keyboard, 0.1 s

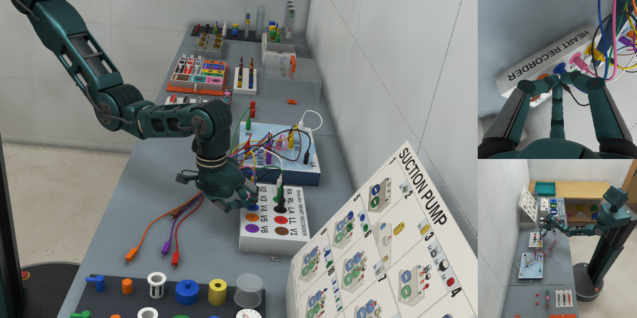R 68 626 960, 53 73 42, 52 -68 51, 5, tips 0 -5 152, 13 7 152, -11 6 152. Base. Camera 705, 4 48 88, 100 -9 0

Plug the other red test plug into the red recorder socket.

> a4 r1 s4 e6 l1 x5 index -1 -1 0 middle 1 -1 0
